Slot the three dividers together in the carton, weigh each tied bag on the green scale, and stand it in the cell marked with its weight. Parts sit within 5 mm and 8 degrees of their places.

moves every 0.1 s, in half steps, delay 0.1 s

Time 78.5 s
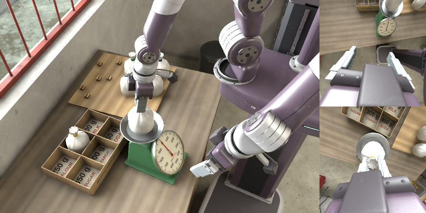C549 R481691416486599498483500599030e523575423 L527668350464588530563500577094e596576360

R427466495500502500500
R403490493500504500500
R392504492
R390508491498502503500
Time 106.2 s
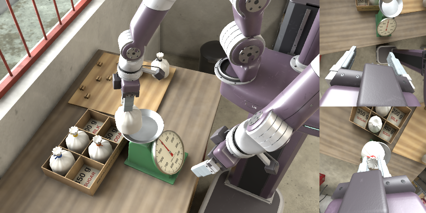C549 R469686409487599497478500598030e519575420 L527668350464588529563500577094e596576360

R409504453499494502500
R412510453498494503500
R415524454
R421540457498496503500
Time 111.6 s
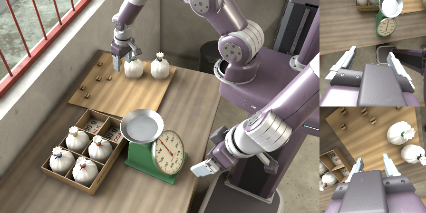C549 R459721506488599508562501578060e502612474 L527668350464588530563500577094e597576360

R533496613503524499500
R531500607502522501500
R523516577500516500500
R515532543
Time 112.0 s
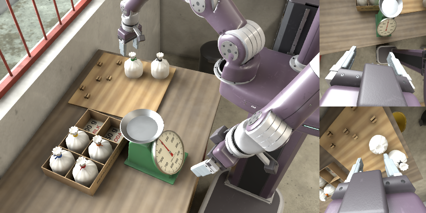C549 R464721526490599509573501569063e506617482 L527668350464588530563500577094e597576360

R506526517503504499500
hold
R501498498
hold
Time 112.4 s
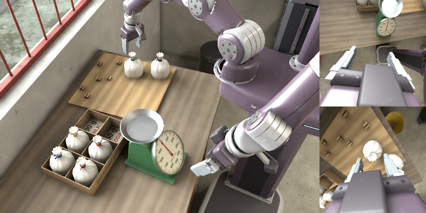C549 R466725532491599510575500566063e507623485 L527668351464588530563500577094e597576360

hold
hold
R501498498
R499498497
hold
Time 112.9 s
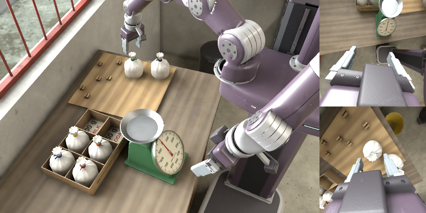C549 R466725532491599510575500566063e507623485 L527668351464588530563500577094e597576360

hold
hold
R502522497500498500500
R503544495
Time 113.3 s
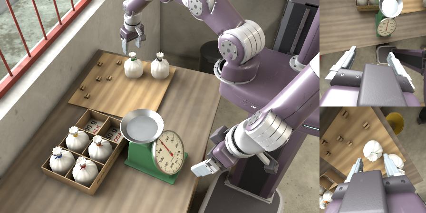C549 R465726531491599510575500566063e507624485 L527668350464588530563500577094e597576360

R502552497
R501542498502500501460
R501524498502500501460
R501508498500500500460
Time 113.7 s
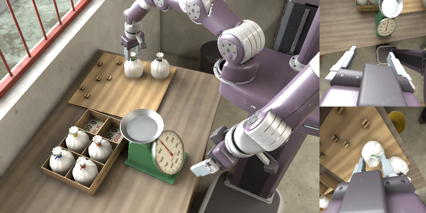C549 R466736531491599511575500566030e506632486 L527668351464588529563500577094e597576360

R503500499499500502490
R503500499499500502490
R501500498500500500490
hold
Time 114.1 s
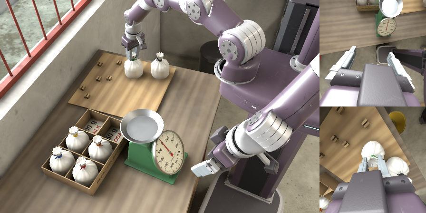C549 R466736531491599510575500566030e506632486 L527668350464588530563500577094e596576360

hold
R503500499
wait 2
R502470497
R503438490499498502500
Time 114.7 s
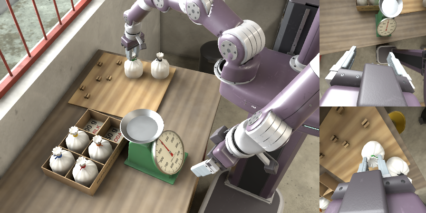C549 R466736531491599510575500566030e506631486 L527668350464588530563500577094e597576360

R505412471501496503500
R511406440500492500500
R514418414500488500500
R513436399498486499500
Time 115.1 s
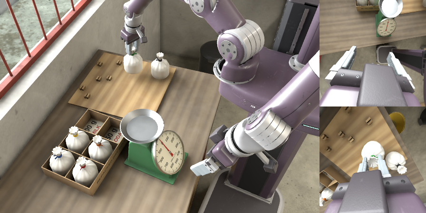C549 R467720523490599510572500569030e507611479 L527668351464589529563500577094e597576360

R514450393498484499500
R514450393498482499500
R515450392498482499500
R515450392498480499500
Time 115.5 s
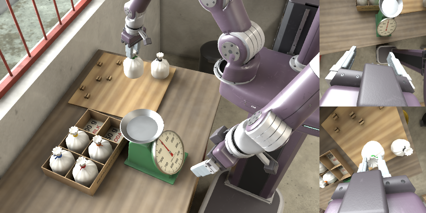C549 R469711503488599509565500576030e509599470 L527668350464589530563500577094e597576360

R515452392500478500500
R515450392500476500500
R515450392498474499500
R514450393498474499500
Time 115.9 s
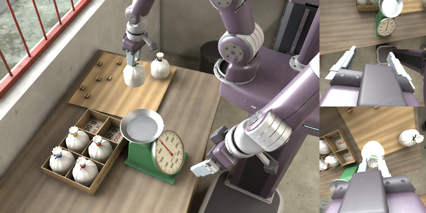C549 R472700478487599507550500586030e514584452 L527668350464588530563500577094e596576360

R516452394500472500500
R516452394500470500500
R515452392498466499500
R515450392498464499500
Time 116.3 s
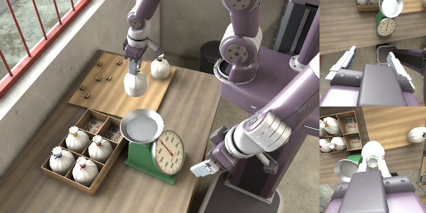C549 R475691456487599505531500595030e521575439 L527668350464589530563500577094e596576360

R515450392500464500500
R517452393499464502500
R517460393499462502500
R516474399497462501500
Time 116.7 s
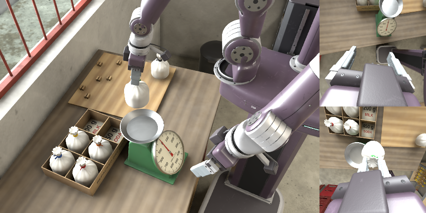C549 R478682433486599501506500600030e530569429 L527668350464588530563500577094e596576360

R514514414498466499500
R511552432500474500500
R506564462500486500500
R503554486
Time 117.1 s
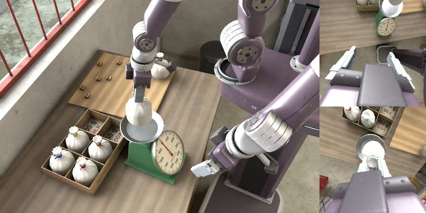C549 R480688416486599498484500599030e524573423 L527668350464588530563500577094e596576360

R504536498
R506522501
R506510501500498500500
R504504500500498500526
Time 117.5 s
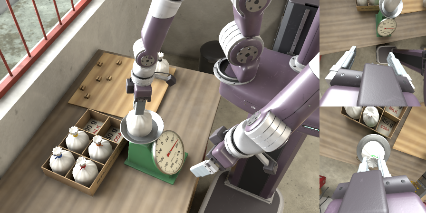C549 R480696415486599498483500599030e520577422 L527668350464588530563500577094e596576360

hold
R502498501
R505496503
R510496503
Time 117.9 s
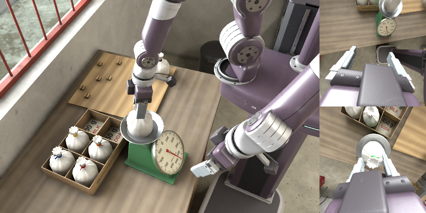C549 R480697415486599498482500598056e519577422 L527668350464588530563500577094e596576360

hold
hold
R504498500
hold
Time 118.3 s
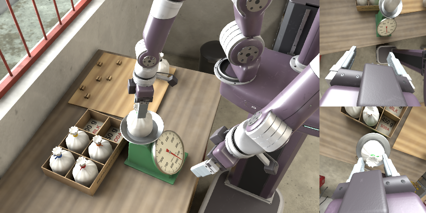C549 R481696416486599498482500598056e520577422 L527668350464588530563500577094e596576360

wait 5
R503498502
hold
hold
hold
R498498499
R492498498500502500460
R494500499500502500460
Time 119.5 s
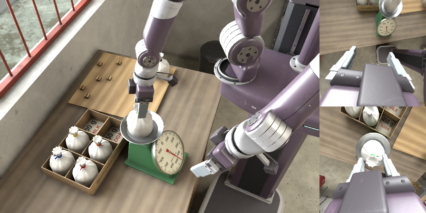C549 R481696416486599498482500598056e520577422 L527668350464588530563500577094e596576360

R500498500500500500460
R503498499500500500490
R503492499498500499490
R504470500498500499490
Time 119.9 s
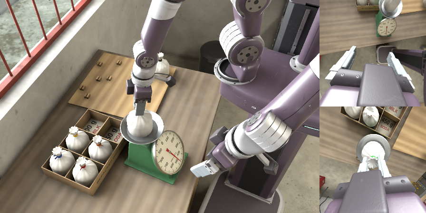C549 R480696415486599498483500599030e519577422 L527668350464588530563500577094e596576360

R500446504
R478438519499508502500
R453444538501514503500
R429462552501520503500
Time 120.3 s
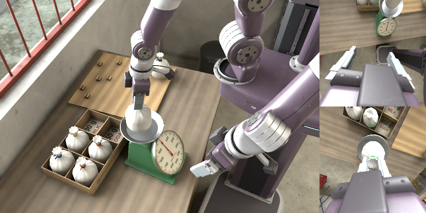C549 R477687418487599498487501599030e524572425 L527668350464588530563500577094e596576360

R413480564499522502500
R410498566499522502500
R415512565501520503500
R438544548502514504500
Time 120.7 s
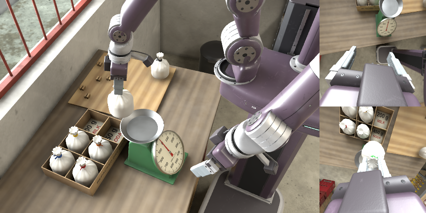C549 R461684429487599499500501600030e516576429 L527668350464588530563500577094e596576360

R463574529501508503500
R485588514
R497588505
R502588501
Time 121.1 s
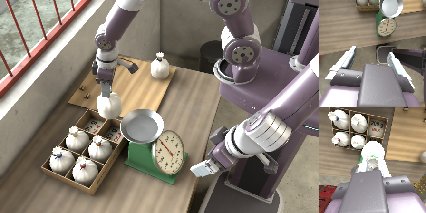C549 R451699436487599500507501600030e503587433 L527668350464588530563500577094e597576360

R502584501
R503572502
R504554500
R503526499
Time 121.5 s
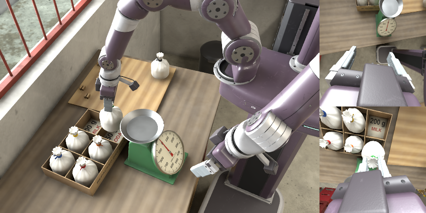C549 R451719436486599500507501600030e493602433 L527668350464588530563500577094e597576360

R504506500
hold
hold
R502512501
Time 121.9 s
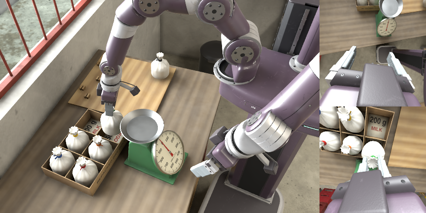C549 R451721436486599500507501600030e493603433 L527668350464588530563500577094e597576360

R501530503
R503544502
R503548502
R504542500
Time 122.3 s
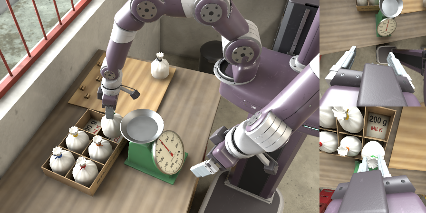C549 R451729436486599500507501600030e490611434 L527668350464588530563500577094e597576360

R503532502
R504522500
R504516500
R502506501
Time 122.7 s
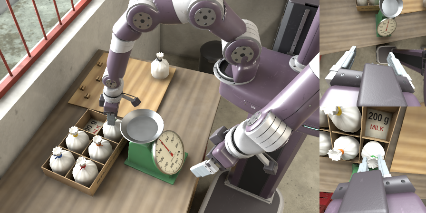C549 R451737436486599500507501600030e488616434 L527668350464588530563500577094e597576360

R502500501500500500524
hold
R504496500
hold
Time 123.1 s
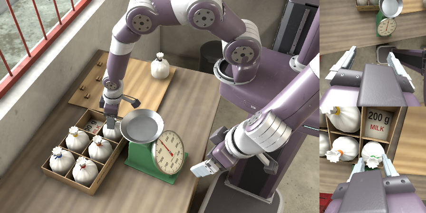C549 R451738436486599501507500600054e487617434 L527668350464588530563500577094e597576360

hold
R502472501
R506446506502502501500
R516436529502508505500
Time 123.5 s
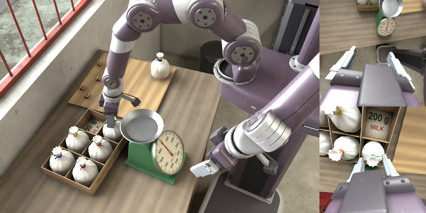C549 R451734436486599501507500600054e488615434 L527668350464588530563500577094e596576360

R530444556501516510500
R541464583502524513500
R546482597504528514503e540482555 Le497502501
R549492604504530514500e535490559 Le498504499
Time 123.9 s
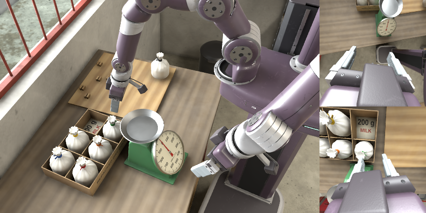C549 R458725451478597505523500597057e497604443 L527668350464588530563500577094e596576360

R550490606506532515500e535492564
R553490610506534515500e536494562
R555490609507534516500e539496561
R555490607508534514500e536500557
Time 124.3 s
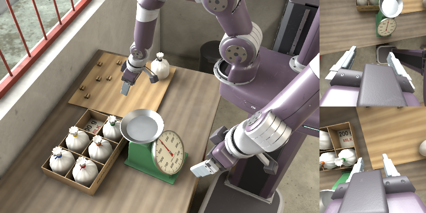C549 R468723473469594514545501589057e504602455 L527668350464588530563500577094e597576360

R554490608511534513503e536502555
R554490608511534513500
R553490606512532511500
R554490604512532511500
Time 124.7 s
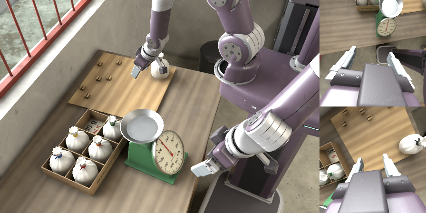C549 R478721495466590528565501576060e513602467 L527668350464588530563500577094e597576360

R556490605512532511500
R556490605515530511500
R554490604516528509503
R555492602514528508500
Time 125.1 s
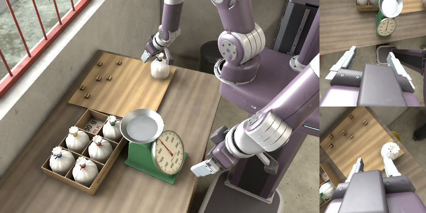C549 R489719517466584543579501561060e521604476 L527668350464588530563500577094e597576360

R551496598514526508500
R537514569510518506500
R523530536507510504500
R511524513
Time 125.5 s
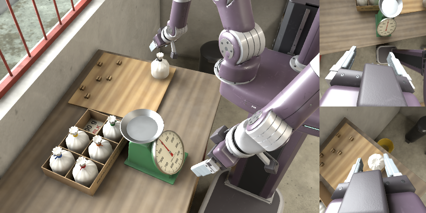C549 R496721531469579552586501551063e525608482 L527668351464588530563500577094e597576360

hold
hold
hold
hold
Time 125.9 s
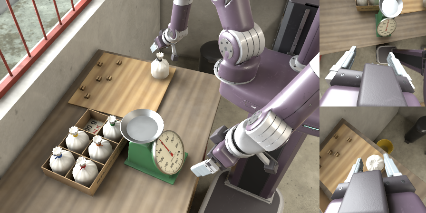C549 R497723532469579553587500550063e526611483 L527668350464588530563500577094e597576360

hold
R500498500
hold
R501498498
hold
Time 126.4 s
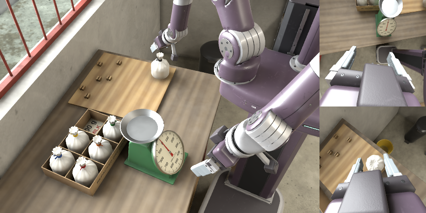C549 R497723532469579553587500550063e525611483 L527668351464588530563500577094e596576360

hold
R501498498
R500512496
R499536493
R501548494
R502548497
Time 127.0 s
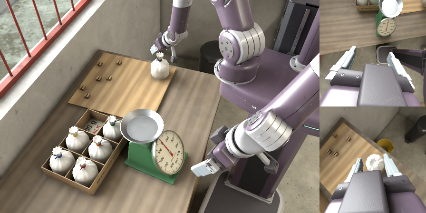C549 R497727531469579553587500550063e525615484 L527668350464588530563500577094e597576360

R501534498500498500460
R501516498500498500460
R503502499500500500460
hold
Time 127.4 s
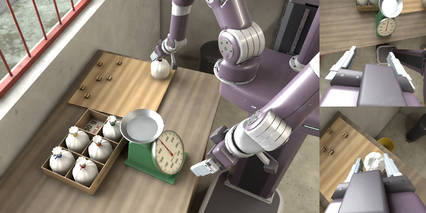C549 R496735531469579553586500550063e524622486 L527668351464588529563500577094e597576360

hold
R501498498500500500467
hold
hold
